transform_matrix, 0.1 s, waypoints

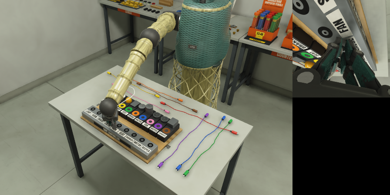R 926 -244 82, -45 -28 -85, 49 -87 2, 9. Base. Camera 1792 374 1034, -72 -34 -60, -41 91 -1
matrix: 0.747 0.493 -0.446 0.926 0.410 -0.870 -0.275 -0.244 -0.523 0.023 -0.852 0.082; gripper: 0.009
base: 0.000 0.000 0.000

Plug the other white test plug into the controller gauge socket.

matrix: 0.755 0.490 -0.436 0.924 0.421 -0.872 -0.250 -0.246 -0.502 0.005 -0.865 0.082; gripper: 0.030
